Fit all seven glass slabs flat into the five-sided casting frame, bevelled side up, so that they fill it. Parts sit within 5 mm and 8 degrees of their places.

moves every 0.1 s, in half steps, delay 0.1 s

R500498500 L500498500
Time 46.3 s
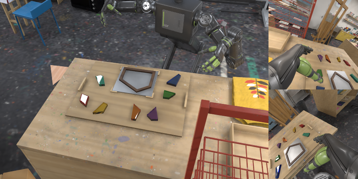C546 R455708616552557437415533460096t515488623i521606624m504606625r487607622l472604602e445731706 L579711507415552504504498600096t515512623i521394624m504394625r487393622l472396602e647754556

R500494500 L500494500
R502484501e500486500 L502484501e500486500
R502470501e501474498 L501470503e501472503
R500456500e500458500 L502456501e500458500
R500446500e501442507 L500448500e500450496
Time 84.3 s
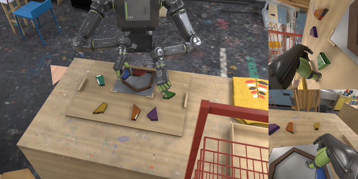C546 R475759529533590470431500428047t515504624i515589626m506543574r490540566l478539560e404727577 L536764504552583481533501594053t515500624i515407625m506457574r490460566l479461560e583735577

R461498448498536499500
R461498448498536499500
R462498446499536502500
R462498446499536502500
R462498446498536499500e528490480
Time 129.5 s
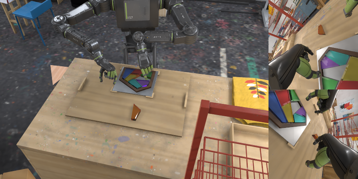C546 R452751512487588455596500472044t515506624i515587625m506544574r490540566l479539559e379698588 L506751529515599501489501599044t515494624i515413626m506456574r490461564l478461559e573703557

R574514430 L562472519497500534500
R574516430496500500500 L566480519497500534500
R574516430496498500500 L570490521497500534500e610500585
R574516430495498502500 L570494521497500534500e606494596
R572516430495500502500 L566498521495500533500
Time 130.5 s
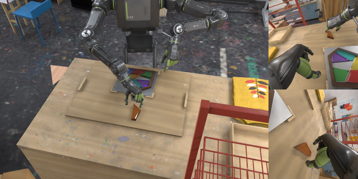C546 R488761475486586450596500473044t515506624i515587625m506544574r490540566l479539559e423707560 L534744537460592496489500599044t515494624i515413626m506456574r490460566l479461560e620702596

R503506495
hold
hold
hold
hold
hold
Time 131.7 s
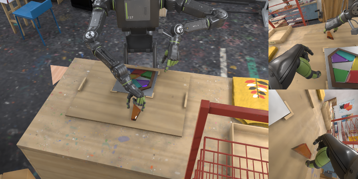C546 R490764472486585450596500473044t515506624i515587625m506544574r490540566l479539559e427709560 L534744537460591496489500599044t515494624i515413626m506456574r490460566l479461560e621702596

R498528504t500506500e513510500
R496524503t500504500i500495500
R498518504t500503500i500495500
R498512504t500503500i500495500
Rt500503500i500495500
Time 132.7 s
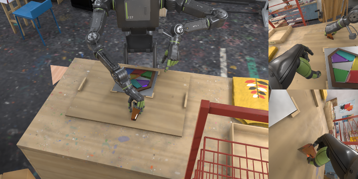C546 R490771472486585450596500473025t515519624i515573626m506544574r490540566l479539559e430712560 L534744537460591496489500599044t515494624i515413626m506456574r490460566l479461560e621702596

Rt500502500i500497499
Rt500508499i501490498m500500498r500500498l500500499
Rt501514497i502483496m500500497r500500497l500500497
Rt501517496i502482495m500500497
R498492504t501518496i502482495m500500497r500500497
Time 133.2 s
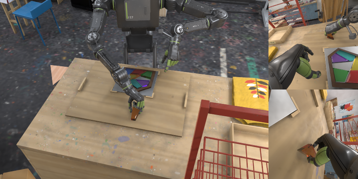C546 R490771472486585450596500473021t515521624i515570625m507544572r490540564l479539557e430712560 L534744537460591496489500599044t515494624i515413626m506456574r490460566l479461560e621702596

R498486504m500500497r500500497l501501498
R498470504498498499500m500500497l501501498
R499456506498494499500i503483496m500500497r500500497l501501498
R498450521500482500500m500500497l500500498
R501456538500470500500m500500497r500501497l500500498
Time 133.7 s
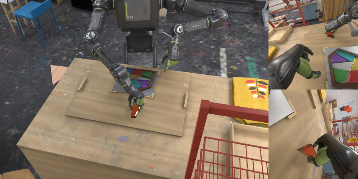C546 R490765473488585449597500477021t515521624i515570625m507544567r490540560l479540554e428710560 L534744537460591496489500599044t515494624i515413626m506456574r490460566l479461560e621702596

R501468552500466500500
R503480557500464500500m500500497r500501498l500501498
R502488559500464500500
R504492560501464498500m500501498r500501498
R502494559503464499500e477506511
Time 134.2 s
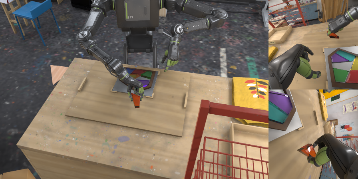C546 R492759486505585447600500509021t515521624i516570625m507544563r490541557l478541552e417710563 L534744537460591496489500599044t515494624i515413626m506456574r490460566l479461560e621702596

R502496559502464501500e480504508
R502496559500464500500r499501499e486508506
R502498559500464500500e487512509
R505496558500466500500e492512507
R505498558502466501500e492508507
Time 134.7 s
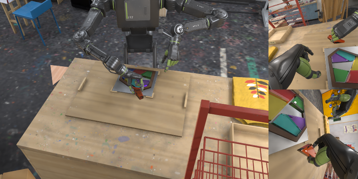C546 R494759502522585452591500541021t515521624i516570625m507545563r490542556l478541551e411712566 L534744537460591496489500599044t515494624i515413626m506456574r490460566l479461560e621702596

R503496557501464498500e496506503
R503496557501464498500
R503498557500464500500
R503498557500464500500
R503498557502464501500
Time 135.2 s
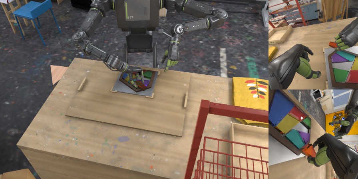C546 R496759515535585460575500566021t515521624i516570625m507545563r489542556l478541551e409714567 L534744537460591496489500599044t515494624i515413626m506456574r490460566l479461560e621702596

R503498557502466501500
R505498558500466500500
R505500558500464500500e506500496
R504502555500464500500t502518496e510498494
R504504551500466500500
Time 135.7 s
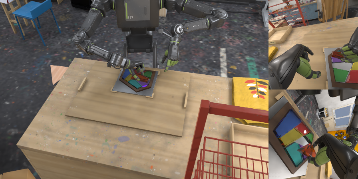C546 R498759533547585475546500589021t515521624i516570625m507545563r489542556l478541551e410715568 L534744537460591496489500599044t515494624i515413626m506456574r490460566l479461560e621702596

R504506542500474500500
R503508530500482500500
R500504518
R499500506502498501500
R497498501
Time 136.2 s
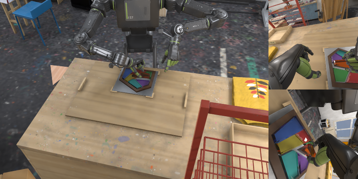C546 R500761541550585484530500595021t516521624i516570625m507545563r489542556l478541551e411716567 L534744537460591496489500599044t515494624i515413626m506456574r490460566l479461560e621702596

R497496501500500500500
hold
R499500502498500499500
R498504504496500498500
R498508504
R498508504
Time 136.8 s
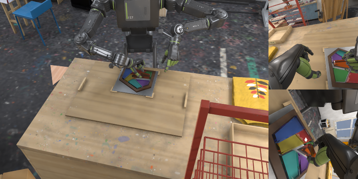C546 R500762541551585483530501595021t516521624i516570625m507545563r489542556l478541551e411717568 L534744537460591496489500599044t515494624i515413626m506456574r490460566l479461560e621702596

R499508502
R499508502
R499508502
R498506504
hold
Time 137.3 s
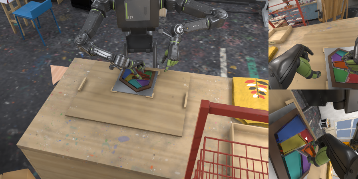C546 R500765541551585483530501595021t516521624i516570625m507545563r489542556l478541551e412718568 L534744537460591496489500599044t515494624i515413626m506456574r490460566l479461560e621702596

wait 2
R497500501t501509498i501491498
Rt500499500i500499500
Rt500498500i500502500
Rt500496500i500504500
R499496502t500491500i500512500m500499503r500499502l500499502
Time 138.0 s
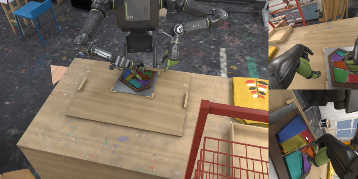C546 R500765541551584483530501595024t516519624i516571626m507545563r489542556l478541551e412719568 L534744537460591496489500599044t515494624i515413626m506456574r490460566l479461560e621702596

R499492502t500487500i500517500m500499507r501497503l500499504
R498476504t500491500i500517499m500498507r500498506l500499503
R496456503500504500500i500507500m500499507r500499504l501499505
R492432503500516500500t499499500i499500500m500500505r500500503l501499504e474468498
R485414504501528498500r500500502l501499504e458458504
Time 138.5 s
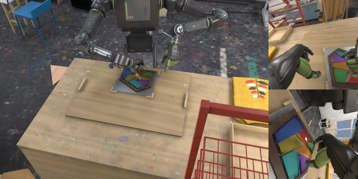C546 R500761541550585483531501595043t516507624i516589625m507543570r490540561l478540555e411717568 L534744537460591496489500599044t515494624i515413626m506456574r490460566l479461560e621702596

R467410504501534498500r500500502
R448420506500536500500m500500501r500500502
R428440505498538499500r500500502
R415460505501536498500r500500502
R406478505501536498500e418478567
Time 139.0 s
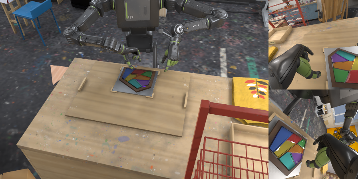C546 R489741541543584468559501581043t515507624i515587625m507543574r490540564l479539559e394707574 L534744537460591496489500599044t515494624i515413626m506456574r490460566l479461560e621702596

R404490505500536500500e421478575
R411496505500534500500e435482573
R422498504500530500500e450488567
R443500503500522500500e464488551
R463500502500512500500
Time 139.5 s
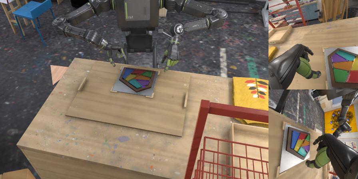C546 R465738542531584456581501558043t515507624i515587625m507543574r490540566l479539559e375702594 L533744537460591496489500599044t515494624i515413626m506456574r490460566l479461560e621702596

R484498501
R496498500499502502500
hold
R501498503500500500500
hold
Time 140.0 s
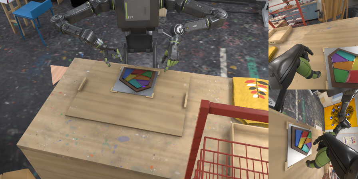C546 R460738542528584454584501554043t515507624i515587625m507543574r490540566l479539559e373701598 L533744537460591496489500599044t515494624i515413626m506456574r490460566l479461560e621702596

hold
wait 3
R502500501
hold
hold
hold
